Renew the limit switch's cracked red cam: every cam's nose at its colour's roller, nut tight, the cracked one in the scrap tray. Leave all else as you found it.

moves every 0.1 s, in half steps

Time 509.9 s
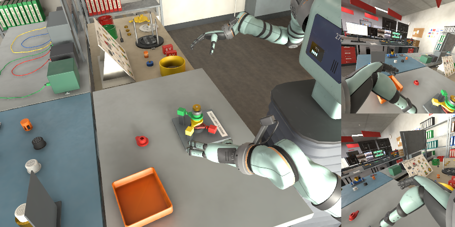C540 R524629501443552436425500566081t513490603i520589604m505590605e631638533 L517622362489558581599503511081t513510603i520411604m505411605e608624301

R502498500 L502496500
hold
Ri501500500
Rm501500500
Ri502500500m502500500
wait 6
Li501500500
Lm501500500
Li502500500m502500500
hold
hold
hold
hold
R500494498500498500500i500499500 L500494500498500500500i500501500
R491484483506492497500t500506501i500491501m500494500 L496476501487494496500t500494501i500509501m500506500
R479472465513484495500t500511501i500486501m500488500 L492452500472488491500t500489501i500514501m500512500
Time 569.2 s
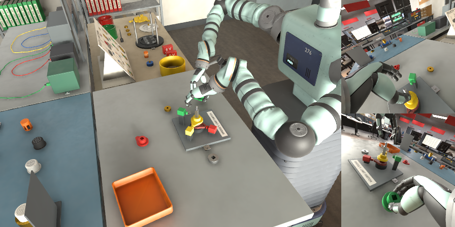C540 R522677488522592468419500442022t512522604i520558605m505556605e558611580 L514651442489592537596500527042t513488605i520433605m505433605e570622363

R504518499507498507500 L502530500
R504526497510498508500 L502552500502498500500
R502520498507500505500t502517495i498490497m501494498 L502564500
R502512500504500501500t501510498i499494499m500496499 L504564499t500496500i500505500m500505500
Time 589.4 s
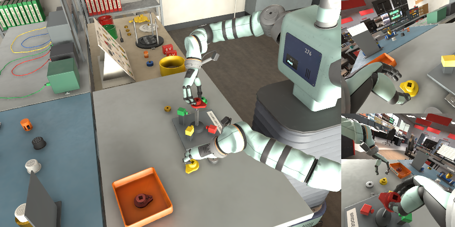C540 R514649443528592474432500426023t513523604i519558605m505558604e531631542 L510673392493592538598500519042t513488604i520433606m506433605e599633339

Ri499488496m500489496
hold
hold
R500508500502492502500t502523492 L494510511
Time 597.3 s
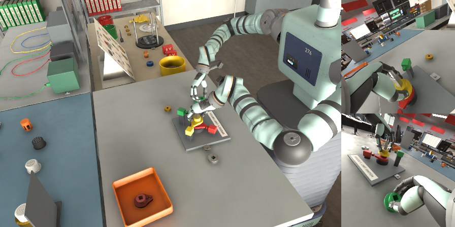C540 R523683488522592468418500442021t513524604i520558605m503558604e568640580 L514670443491594533596500527028t513480604i520440605m505439605e571633365

Rt503530486i497484494m501484494 Li500493500m500490500
Rt502524491i496487496m500488496 L502496498i500497500m501492500
Rt502519493i496490497m501490497 Lm501500500
Rt502517495i498491498m500491498 Lm500504501
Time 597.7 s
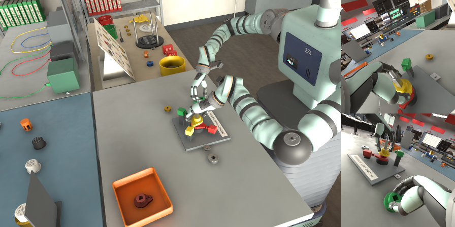C540 R523683488522592468418500442022t512523604i521557605m505558604e568640580 L514670442491594533596500527044t513488604i520433605m506428605e571633365

Rt502516495m500492498 L502494500
Rt502517495m500491498 Lm500503500
Rt502518494m500491497
Rt503518495
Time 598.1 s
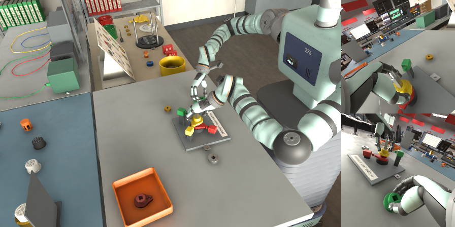C540 R523683488522592468418500442023t512522604i521557605m505558605e568640580 L514670443491594533596500527042t513488604i520433605m505433605e571633365

Rt503519494i498490497
Rt503522493i498489497m500490497 L502492498t500503500i500497500m500497500
R502490498 L502470498
R502480500 L504446499
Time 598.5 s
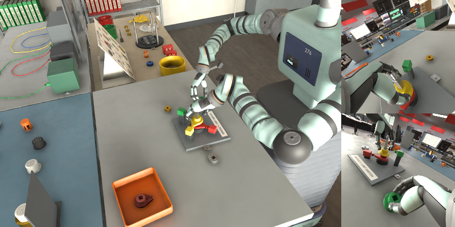C540 R523682488523592468418500442023t513522604i521557605m506558605e568640580 L514667442490594533596500527046t513490604i520431606m506431605e571631365

R504456499m499489496 L504426499
R504432497t503521493 L505412495
R502414498t503520493m500490496 L513424471500502500500
R501406496t503523492i497488496m500489496 L522450443500506500500
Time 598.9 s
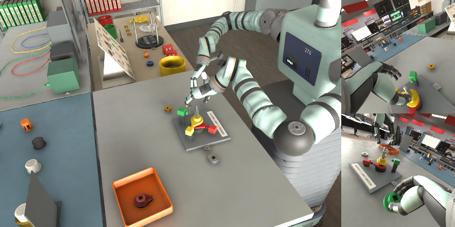C540 R523669488522592468418500443023t513522604i521557605m505558605e565630582 L515651440491594533597500526048t513491604i520431605m506430605e570621362

R500404482500504500500t503525491i497487496m500488496 L530480415500510500500
R497412462500508500500t503528489i497485495m499486495 L535506397502510500500
R491430434500514500500i498485495 L538516391502510500500
R487452413498522498500m500487495e414520423 L538520393500512500500
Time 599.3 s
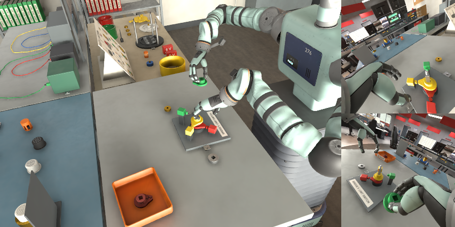C540 R521651480520592467415500448022t513522604i519557605m504557605e554622577 L522650419493593535598500519048t513491604i520430605m506430605e586621344

R484472399498526500500t503527489i499486495e407532400 L535534399500512500500
R483488389500528500500e410530381 L532552410500510500500
R482498387500530500500t503526490i498487496m500488495e423522374 L524572434500506500500
R486504395498528500500e442518379 L515586460500504500500
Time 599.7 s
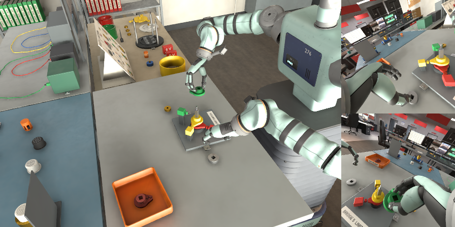C540 R517648456514592463406501467022t513522604i520557605m505557605e535628553 L528662400495593535599501511048t513491604i520430605m506430605e606625334

R489504421498522502500t503525491m500489496e463514405 L509572482
R492502449498514502500 L504548497
R497502474498508500500 L501524504
R500500492t502522492i499488497m500490496 L503510506
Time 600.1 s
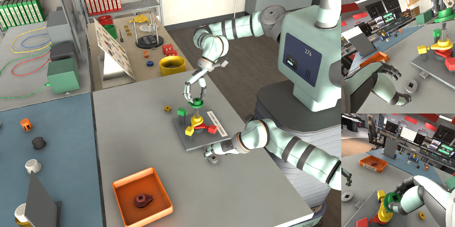C540 R514649443509592461402500478023t513522604i520557605m505557605e529630537 L529674397496593536599500510048t513491604i520430605m506430605e610631334

Rt501517494i499491497m500492497
hold
Rt501517495 L500496500
Rt502519494i498490498m500491497
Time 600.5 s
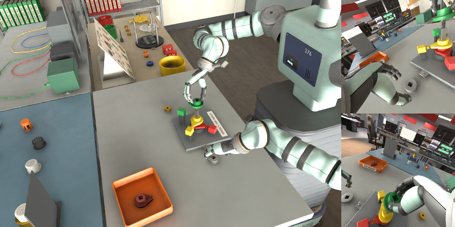C540 R514649443509592461402500479023t513522604i520557605m505558605e529630537 L529675397496593535599501511048t513491604i520430605m506430605e610632334

Rt502523492i498488497m500489496
Rt502524492
L503496504
R501498504t502523492 L501496506
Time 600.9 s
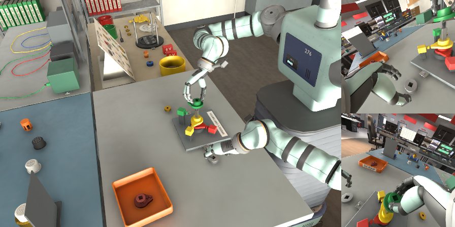C540 R514649443509592461402500479023t513522604i520557605m505558605e529630537 L529675397496593536599501511048t513491604i520430605m506430605e610632334

hold
Rt502521493i498489497m500490496
hold
hold
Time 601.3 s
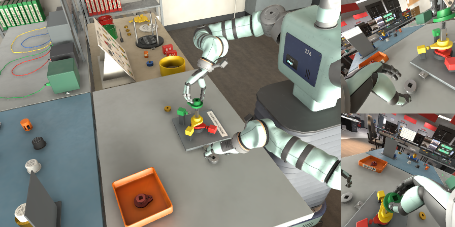C540 R514650443509592461402500479023t513522604i519558605m505558605e529630537 L529675398496593535599500511048t513491604i520430605m506430605e610632335

R504508499507498503500t502520494 L496510511500500498500
R504518499511498504500i499489497 L488522521
R502520500509498502500 L486532523
R502522502m500491497 L492536520t500496500i500502500m500503500
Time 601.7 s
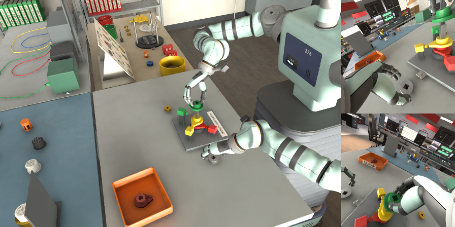C540 R514653443508594466403500478023t513522604i520557605m505558605e529630535 L526680401497593535599499511048t513491604i520430605m506430605e606636337

R502522502 L496528513t500494500i500508500m500508500
R502520502 L501518504i500510500m500510500
R504530501 L502508500t500496500i500505500m500505500
R502538502 Lt500496500i500504500m499500500
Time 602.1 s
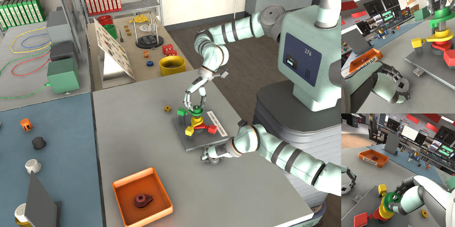C540 R514658443508594467403500477023t513522604i520557605m505558605e530635536 L526685402497593535599500511035t513486604i520438606m506438605e606640339

R502528502 L502498502t500491499i500505499m500504499
R502514502t501517495i499491498m500492497 Lt502470491i498516496m499514495
R500506502t500506499i500497499m500497499 Lt506455478i497525491m499524490
Rt500499500i500501500m500501500 Lt506454476i497526490m499524489
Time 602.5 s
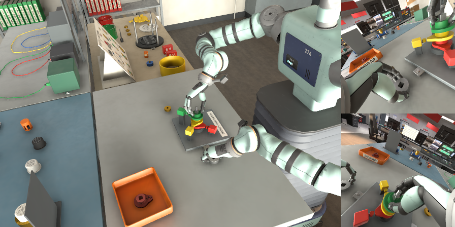C540 R514664443508594467403500477024t513522604i520558605m505558605e532638536 L526685402497593535599500511030t513482604i520440605m505440604e606640339

R502496502t500499500 Lt505458480i497524491m499522491
Rt500499500i499502500m500502500 Lt504465486i498520494m499518494
Rt500498500i500502500m500502500 Lt503472490i498516495m499515495
Rt500493500i500506500m500506500 Lt502479494i499513497m501511497
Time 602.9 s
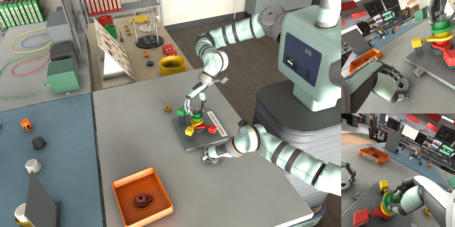C540 R514664443508594467403500477028t513520605i520560605m505560605e532638536 L526685402497594535599500511030t513483604i520440605m504440605e606640339

Rt500492500i500507500m500508500 Lt501487497i499508498m501507498
Ri500505500m500505500 Lt500492499i499506499m501504500
Rt500497500 Lt500494499i499504499m501503500
Lt500494499m500502500
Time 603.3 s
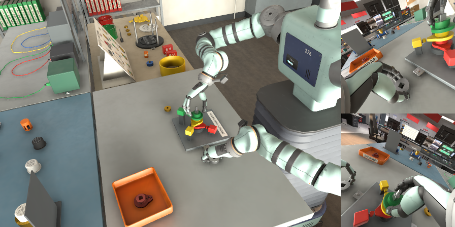C540 R514664443508594467403500477042t513512605i520566605m505567605e532638536 L526685402497594535599500511032t513485605i520440605m505440605e606640339

Lt500490498i499505499m500503499
Lt500486498i499507499m500505499
R502496502 Lt501480496i499510498m500508498
R502494502 Lt502478494i499511497m500510497
Lm500509497
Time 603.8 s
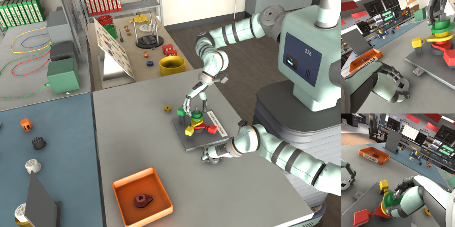C540 R514664443508594467403500477042t512512605i520566605m505567605e532637536 L526685402497593535599500511031t513484605i520441606m505440605e606640339

Lt501481496i499510498m500508498
Lt501483496i498509498
hold
R502492502 Lt501486497i498507498m500506498
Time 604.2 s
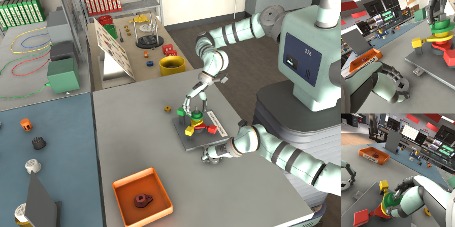C540 R514664443508594467403500477042t512512605i520566605m505567605e532637536 L526685402497593535599500511031t513484604i520441606m505440605e606640339

R502468502 L502490502t501487498m500506499
R499442504 L502476502
R491424514502498502500 L500446502t501485497
R479424529507494503500 L500420502t501484497m500507498
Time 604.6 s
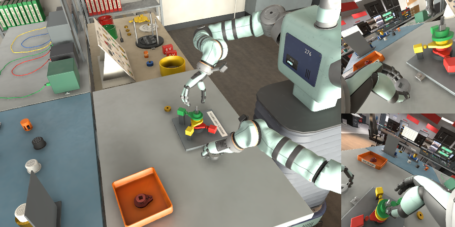C540 R512651445507594468403499476042t513512605i520566605m505567605e529630537 L526677402496593535599500511032t513484605i520441605m505440605e605637338

R456458557515490503500 L501402504500498500500t501482496i499508498
R435496584522486506500 L500396510t501481495i499509498m500508497
R427514596522484508500 L492402532500492500500t502479495i499510498m500509497
R425520596522484510500 L485416558500484500500t502480495
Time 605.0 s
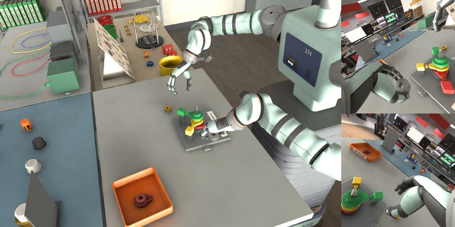C540 R498650463505599484406500466042t513512605i520566605m505567605e532624549 L524656407494593535599500516031t512484604i520441605m505440605e599625337

R426528592524486510500 L476442586500476500500
R433542586522486510500 L470466608500470500500t502481495
R450568567516488509500 L466484617500466500500
R468590545511494506500 L467498614500468500500t502483496m500508497
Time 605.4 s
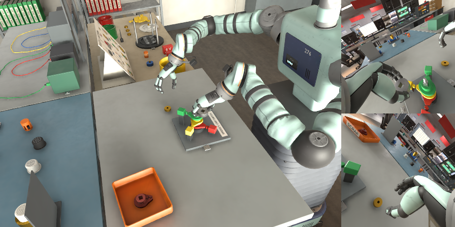C540 R484664480501600498410500457042t513512605i520566605m505567605e538627558 L517650430487594533592499538031t513484604i520441606m506440605e576621353

R486580521 L477502590500474502500
R499554504502498502500 L487502558500482502500i499509498
R506528497 L495500527500490500500t501482496
R505510495500500502500 L502498508t501481496i499510498
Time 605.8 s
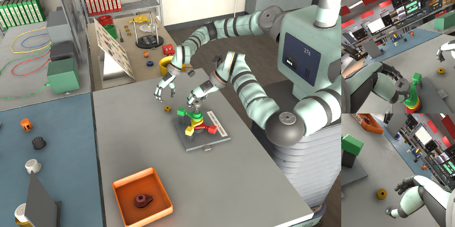C540 R483675482500600500410500456042t513512605i520566605m505567605e540633558 L514651442483594530587500549031t513484604i520441606m506440605e565619369

R504500497 L502498502
hold
hold
Lt502483496i498509498
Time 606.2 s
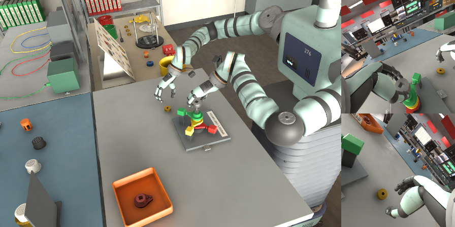C540 R483675482500600500410500456042t513512605i520566605m505567605e540634558 L514652442483594531587500548031t512484604i521441606m506440605e565619369

hold
L504496497t502485497i498508498m500507498
R504496497 L505496495
R503494495 L505496495t502484497
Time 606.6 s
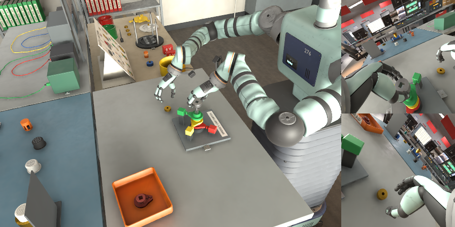C540 R483675482500600500410500456042t513512605i520566605m505567605e540634558 L514652442483594531587500548031t513484604i520441606m506440605e565619369

Lt501483496i499509498
R504496497 L504496497
Lm499508498
hold
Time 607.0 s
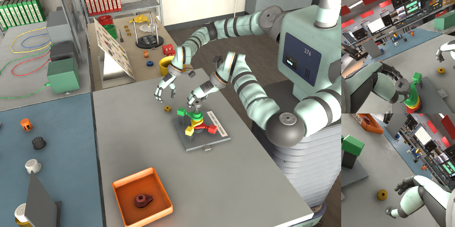C540 R483675482500600500410500456042t513512605i520566605m505567605e540634558 L514652442483594531587500548031t513484604i520441606m505440605e565619369

R503502493 L502500500
R502512481 L502512500496502499500
R503524473 L502522500
R503532473 L502522500498500498500
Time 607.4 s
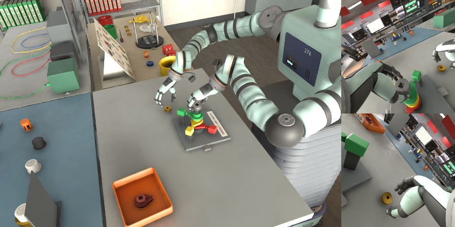C540 R483679478500600500410500456042t513512605i520566605m505567605e539636555 L514655442485595529588500548031t513484604i520441606m505440605e565621369

R504534479t500505500i500495500m500496500 L502520500
R504526489t500506500m500495500 L504518499
R504516497i500495500 L504514499
Rt500505500i500495500m500495500 L504510499
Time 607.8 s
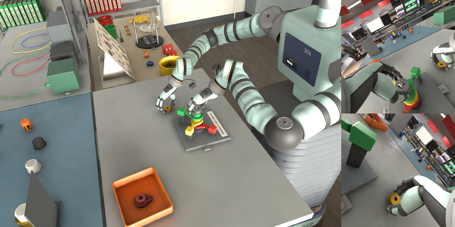C540 R483685476500600500410500456032t513517605i520561605m505562605e539640552 L514660442485595528588500548031t513484604i520441606m505440605e565624370

Rt500504500i500495500m500495500 L504508499t501490499i499505499m500504499
Rt500502500i500499500m500499500 Lt500498500i500501500m500501500
Rt501517496i499492498m500493498 L502498498t500501500i500499500m500499500
R504496499500500498500t503528490i498486496m500487495 Lt500501500i500498500m500498500
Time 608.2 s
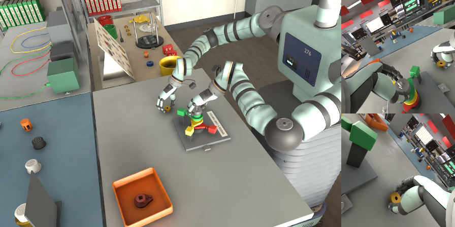C540 R483685476500600500410500456025t513521604i520558605m505559605e540640552 L514661442485595528588500548034t513486605i520440606m505439606e566625370

Lt500501500i500498500m500498500
Rt502522492 Lt500502500i500497500m500497500
Rt501519494i499489497m500490497 Lt500507500i500492500m500493500
Rt501515496i499491498m500492498 Lm500493500
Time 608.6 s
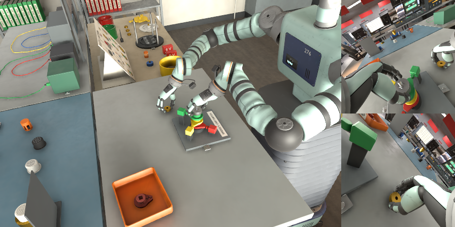C540 R484685476501600500410500456022t513523604i520557605m505558605e539640552 L514661442485595528588500548044t513490605i520434606m505434606e566625370

Rt501510497i499494498m500494498 Lt500503500
Rt500507498i499495499m500495499
Rt500505499i499497499m500496499 L504496499
Rt500504499i500497500m500497499 L504494499
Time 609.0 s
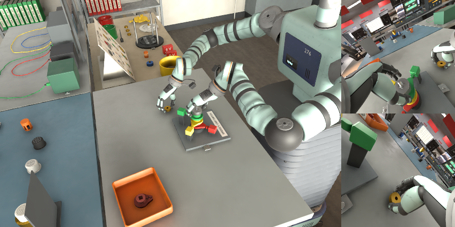C540 R484685476501600500410500456024t513521604i520557605m506558605e539640552 L514661442485595528588500548049t513492605i520431606m505430606e566625370

hold
Rt501506499
L502496500
hold
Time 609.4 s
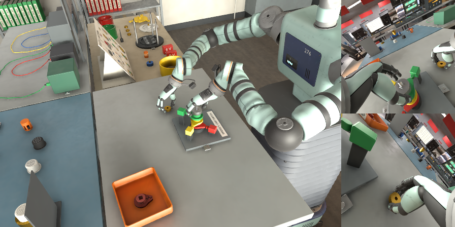C540 R484685476500600500410500456024t513521604i520557606m506558605e539640552 L514661442485595528588500548049t513492605i520430606m505430606e566624370

Rt501505499i499498499
hold
Rt500504499m500498499
Rt500507498i500497499m500497499
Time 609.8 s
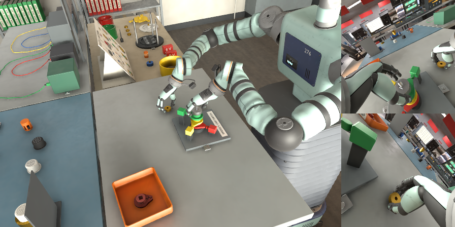C540 R484685476501600500410500456025t513520604i520557605m506558605e539640552 L514661442485595528588500548049t513492605i520430606m505430606e566624370

Rt501511498i500495499m499495499
Rt501515496i499493498m499494498
Rt501516495i499492498m500492497
Rt501514496i499493498m500493497
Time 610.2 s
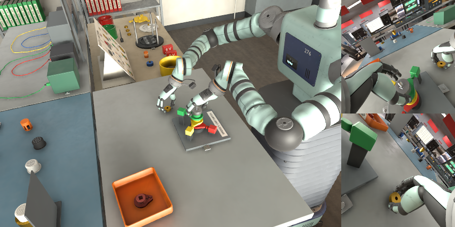C540 R484685476501600500410500456023t513522604i520557605m505558605e539640552 L514660442485595528588500548049t513492605i520430606m505430606e566624370

Rt501512497i499494499m500494498 L502496500
R502490500t501511498 L502474500
R502480500 L504446499
R502454500t500510498i499495499m500495499 L512432479500502502500
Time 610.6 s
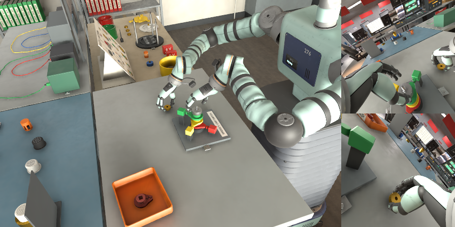C540 R483683476500600500410500456023t513521604i520556605m505558605e539639552 L514655442485595529588500548049t513492605i520430606m505430606e565621370

R502426500t500508498i499496499m500496499 L521432451502504502500
R503406495t500506498i500497499m500497499 L531450419502506502500
R507398493500494500500t500504499i500498499m500498499 L540474392504508501500
R515404485500472500500t500504499 L544484381504508501500
